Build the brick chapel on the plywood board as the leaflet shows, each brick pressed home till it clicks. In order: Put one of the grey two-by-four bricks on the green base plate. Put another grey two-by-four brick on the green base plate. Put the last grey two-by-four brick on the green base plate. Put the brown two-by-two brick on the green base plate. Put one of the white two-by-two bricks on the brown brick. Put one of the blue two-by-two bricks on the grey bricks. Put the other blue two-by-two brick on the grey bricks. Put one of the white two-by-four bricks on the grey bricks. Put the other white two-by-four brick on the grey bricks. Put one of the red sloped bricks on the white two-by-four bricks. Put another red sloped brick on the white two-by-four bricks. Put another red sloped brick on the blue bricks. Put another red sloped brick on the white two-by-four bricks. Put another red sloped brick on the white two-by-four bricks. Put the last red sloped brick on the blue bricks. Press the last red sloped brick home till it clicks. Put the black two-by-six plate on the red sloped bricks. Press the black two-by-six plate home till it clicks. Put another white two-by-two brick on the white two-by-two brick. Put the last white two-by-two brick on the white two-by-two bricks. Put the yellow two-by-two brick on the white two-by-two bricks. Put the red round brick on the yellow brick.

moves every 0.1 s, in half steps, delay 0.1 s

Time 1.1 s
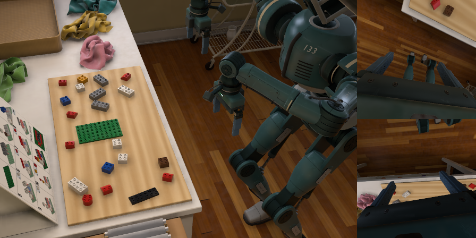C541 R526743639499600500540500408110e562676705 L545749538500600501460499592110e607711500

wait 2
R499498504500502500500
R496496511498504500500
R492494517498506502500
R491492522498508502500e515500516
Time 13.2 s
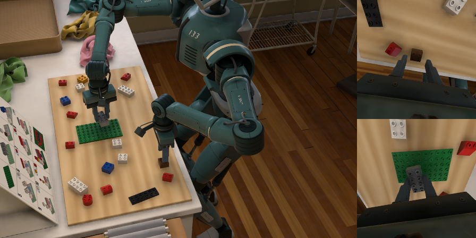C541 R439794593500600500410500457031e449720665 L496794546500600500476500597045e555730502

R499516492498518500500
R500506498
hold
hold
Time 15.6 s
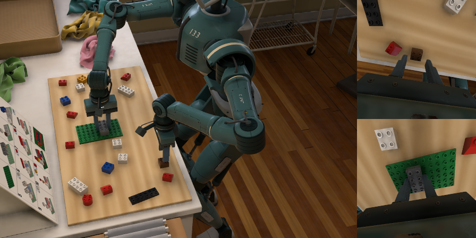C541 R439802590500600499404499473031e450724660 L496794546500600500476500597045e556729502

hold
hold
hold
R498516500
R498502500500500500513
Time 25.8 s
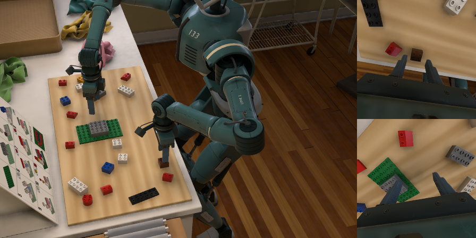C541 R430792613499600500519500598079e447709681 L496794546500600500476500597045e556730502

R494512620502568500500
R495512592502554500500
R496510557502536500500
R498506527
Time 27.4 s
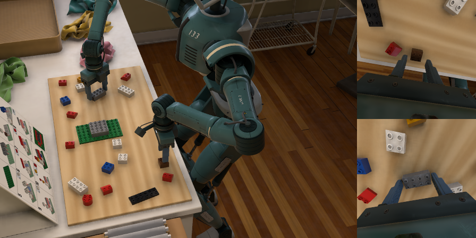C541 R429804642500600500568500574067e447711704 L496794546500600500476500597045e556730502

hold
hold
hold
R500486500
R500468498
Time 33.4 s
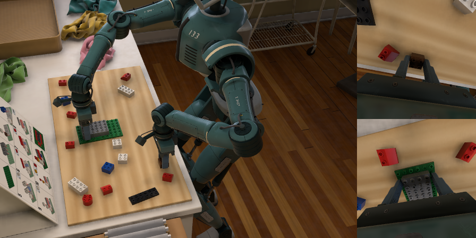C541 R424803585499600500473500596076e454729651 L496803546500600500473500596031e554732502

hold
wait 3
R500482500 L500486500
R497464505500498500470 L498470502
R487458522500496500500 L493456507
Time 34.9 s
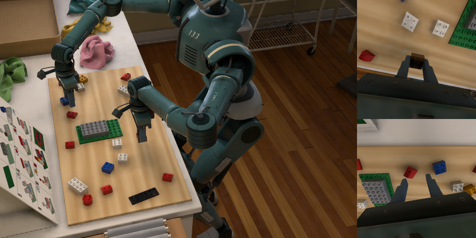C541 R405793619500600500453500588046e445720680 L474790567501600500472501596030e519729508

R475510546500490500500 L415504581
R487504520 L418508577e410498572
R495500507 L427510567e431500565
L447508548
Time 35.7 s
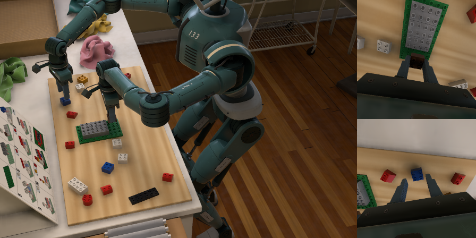C541 R398795631500600500446500584046e444722687 L448792592500600500472500596030e489730530

hold
hold
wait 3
L501510496500498500500
L501522494
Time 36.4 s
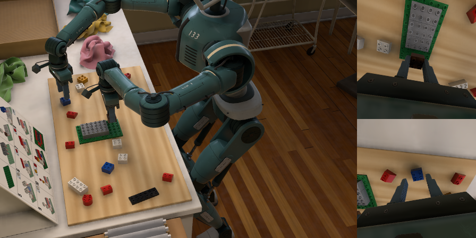C541 R398795631500600500446500584046e444722687 L448792592500600500472500596030e489730530

L499530494500498500500
L498532498
L498530500
L498524500
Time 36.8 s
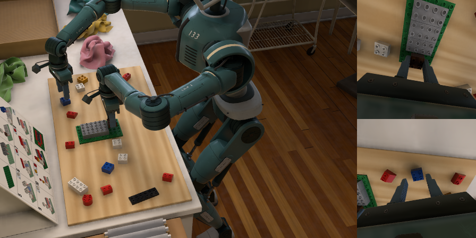C541 R398795631500600500446500584046e444722687 L448797591500600500471500596030e490733530

L502514500
L504506501
L503504504
L501504504
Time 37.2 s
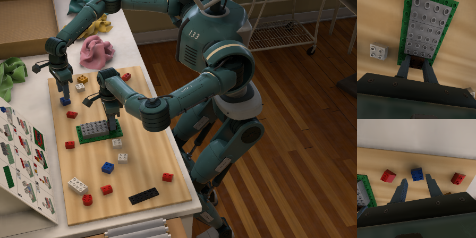C541 R398795631500600500446500584046e444722687 L448800591499600500471500596030e490734530

L496504503
L496504501
L496504499
L497504496
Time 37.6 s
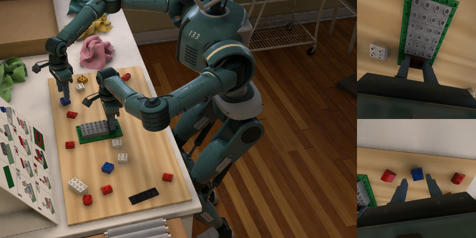C541 R398795631500600500446500584046e444722687 L448800591500600500471501596030e489734531

L501504496
L503506495
L502514498
L500522500
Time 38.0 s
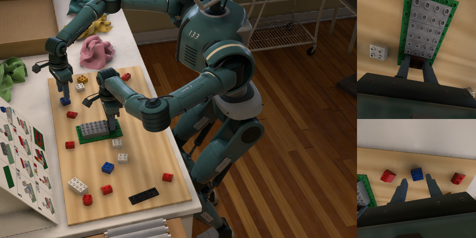C541 R398795631500600500446500584046e444722687 L448800591500600501471499596030e490735530

L500526500
L500528500
hold
hold
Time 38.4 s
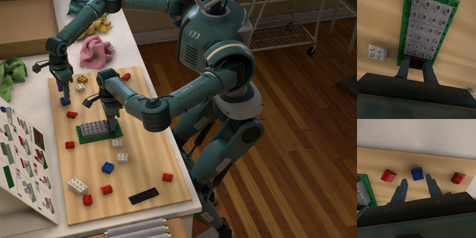C541 R398795631499600500446500584046e444722687 L447801591500600500471500596030e490735530

hold
L502516500
L502504500500500500513
L502502500
hold
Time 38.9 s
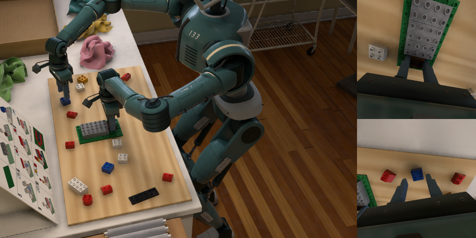C541 R398795631500600500446500584046e444722687 L448801591500600500471500596032e490735530

hold
L498496500
L498482498
L501466494500498500500
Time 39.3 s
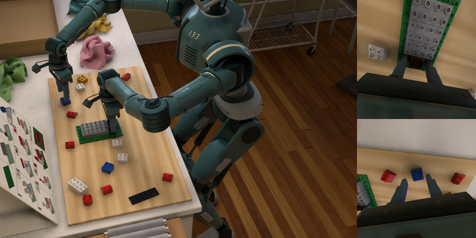C541 R398795631500600500446500584046e444722687 L448802591500600500471500596043e490735530

L508460474500484500500
L515464451500466500503
L522476428500442500500
L528488413500424498500
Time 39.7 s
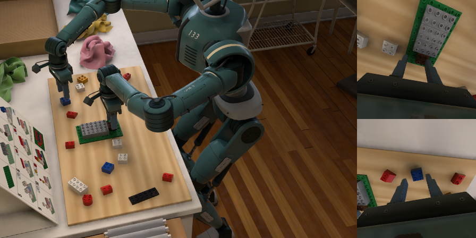C541 R398795631500600500446500584046e444722687 L449794586499600500459500591045e494731526

L531496406500414498500
L530500405500410500500e573496449
L529506407500412500500e574498455
L527510411500416500500e571498461
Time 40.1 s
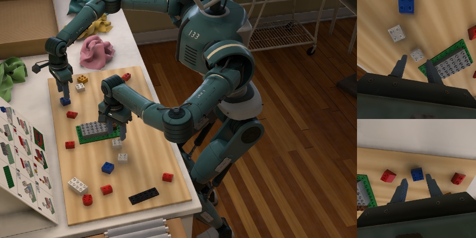C541 R398795631500600500446500584046e444722687 L455792566500600500414500551046e508730513

L522512430500436500500
L515508451500458500500
L509504476498480500500
L503502491
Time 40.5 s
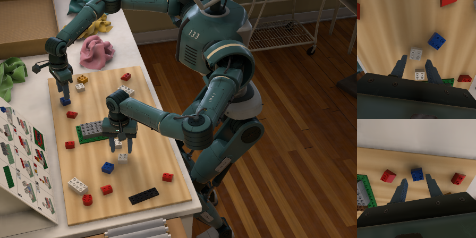C541 R398795631500600500446500584046e444722687 L460794551500600501400500504046e521731507

L500500500500500498500
hold
L498500500500500500500
L498502500
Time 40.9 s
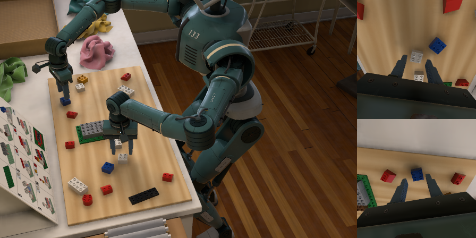C541 R398795631500600500446500584046e444722687 L461794550500600500400500501046e521731507

L500512502
L501524506
L501532506
L500534502
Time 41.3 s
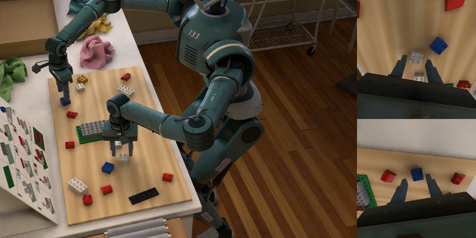C541 R398795631500600500446500584046e444722687 L461797550500600500400500501046e521732507

L500526500
L500516500
hold
hold
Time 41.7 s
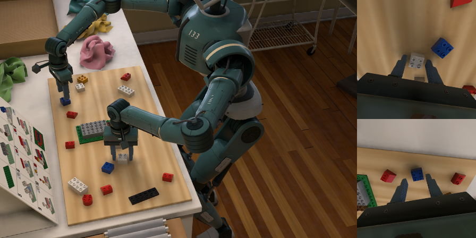C541 R398795631500600500446500584046e444722687 L461802550500600500400500501046e520734508

L500500500500500500471
hold
hold
L500502500
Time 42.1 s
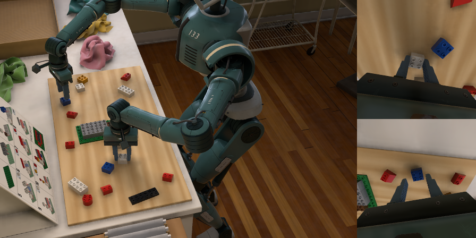C541 R398795631500600500446500584046e444722687 L461802550500600500400500501031e520734508

hold
hold
L500486500
L500470502
L498456510500498500500
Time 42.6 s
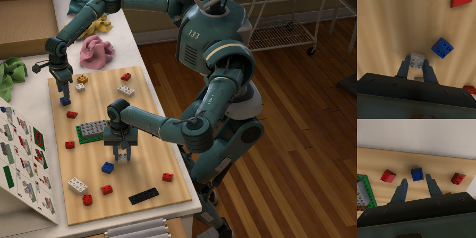C541 R398795631500600500446500584046e444722687 L461802550500600500400500501030e520734507

L493450523500494500500
L482460555500488500500
L472478587500484500500e430490535
L465488606500480500500e414492549
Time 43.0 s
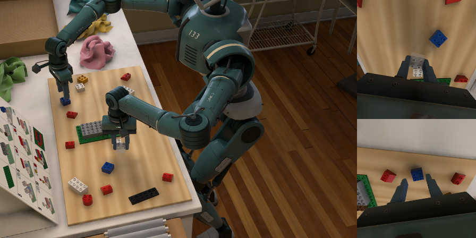C541 R398795631500600500446500584046e444722687 L459793554500600500400500498030e516731509

L462494615500478500500e408496562
L466500610500476502500
L468504598500478502500
L476504572502484502500
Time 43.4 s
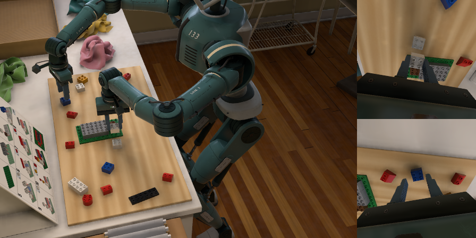C541 R398796631500600500446500584046e444722687 L451791580500600499402500480030e497730522

L486506544502490500500
L495504519
L499500506500498500500
hold
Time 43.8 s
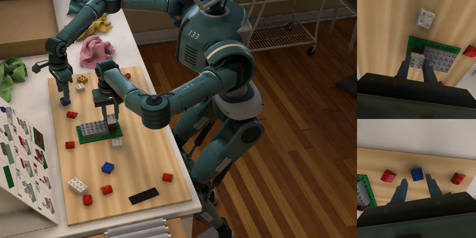C541 R398795631500600500446500584046e444722687 L448792591501600500404501472030e490731530

L500500500
L500502498
L500510498
L500518500
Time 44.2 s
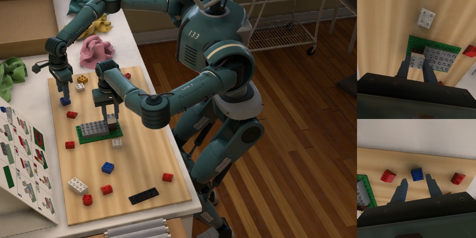C541 R398795631500600500446500584046e444722687 L448792591500600500404500471030e490731530

L500520500
L500516500
L498508500
L496504499
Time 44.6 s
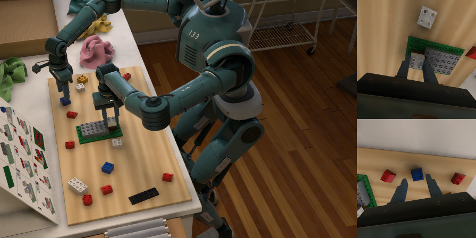C541 R398795631500600500446500584046e444722687 L448795591500600500404500471030e490733530

L497504496
L501504496
L504502497
L506502499
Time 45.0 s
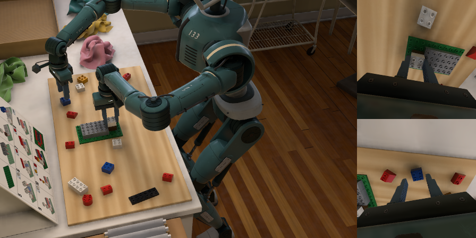C541 R398795631500600500446500584046e444722687 L448795591500600500404500471030e490733530

L504502501
L501502506
L499502506
L497504505
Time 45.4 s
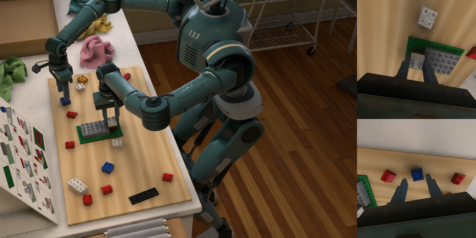C541 R398795631500600500446500584046e444722687 L448795592500600500404500471030e490733530

L496512501
L498522498
L500526498
L500526498
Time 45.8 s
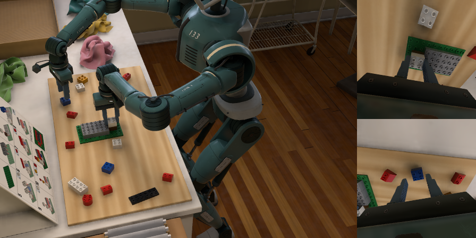C541 R398795631499600500446500584046e444722687 L448796592501600500404500471030e490734530

L500528498
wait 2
L500514498
L498504498500500500513
L498502498
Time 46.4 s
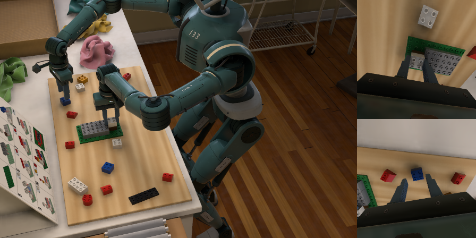C541 R398795631499600500446500584046e444722687 L448796592500600500404500471030e490734530

L500500498
hold
L500496500
L498482500
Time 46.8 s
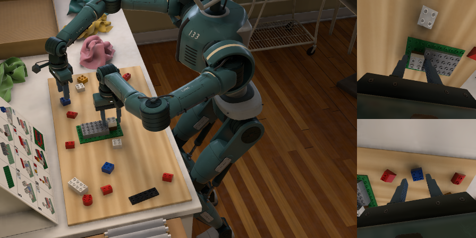C541 R398795631500600500446500584046e444722687 L448796591500600500404500471043e490734530

L499466496500498500500
L500464474500490500503
L500472447500478500500
L501488413500462500500
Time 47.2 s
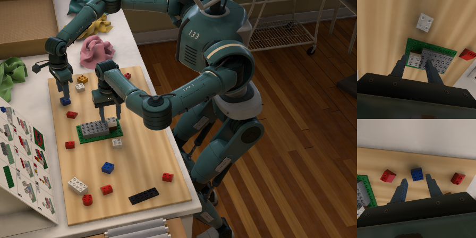C541 R398795631500600500446500584046e444722687 L448791589500600500405500468046e491731528

L501500385500448500500
L501508370500442500500e572496441
L503512368500440500500
L502518374500440500500
